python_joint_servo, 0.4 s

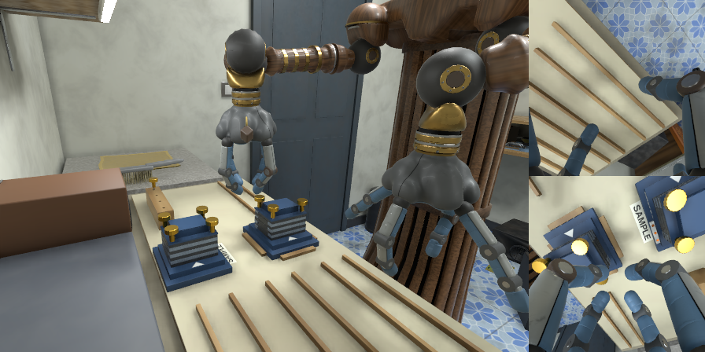R joints 10 85 -89 81 86 -95 138, 694 85 163, -5 -6 -100, 38 -92 4, 38, tips 0 -29 179, 29 0 179, 0 29 179, -29 0 179. L joints 77 95 -105 123 86 -74 50, 531 408 115, 0 0 -100, -100 -6 0, 88, tips 0 54 179, 146 0 158, 0 -54 179, -146 0 157. Torso joints 366. Camera 951 688 391, -42 -85 -31, -90 44 2
right.servo_j([0.174, 1.487, -1.547, 1.408, 1.505, -1.650, 2.413])
right.gripper.move(0.038)
right.move_thumb(0.000, -0.029, 0.179)
right.move_index(0.029, 0.000, 0.179)
right.move_middle(0.000, 0.029, 0.179)
right.move_ring(-0.029, 0.000, 0.179)
left.servo_j([1.340, 1.659, -1.832, 2.153, 1.498, -1.299, 0.869])
left.gripper.move(0.088)
left.move_thumb(0.000, 0.054, 0.179)
left.move_index(0.146, 0.000, 0.158)
left.move_middle(0.000, -0.054, 0.179)
left.move_ring(-0.146, 0.000, 0.157)
torso.move(0.366)

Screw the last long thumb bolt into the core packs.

right.servo_j([0.320, 1.498, -1.561, 1.401, 1.493, -1.616, 1.652])
right.gripper.move(0.039)
right.move_middle(0.000, 0.030, 0.180)
right.move_ring(-0.030, 0.000, 0.179)
left.servo_j([1.341, 1.657, -1.834, 2.152, 1.496, -1.298, 0.867])
left.move_thumb(0.000, 0.055, 0.179)
left.move_index(0.146, 0.000, 0.157)
left.move_ring(-0.146, 0.000, 0.158)
torso.move(0.367)
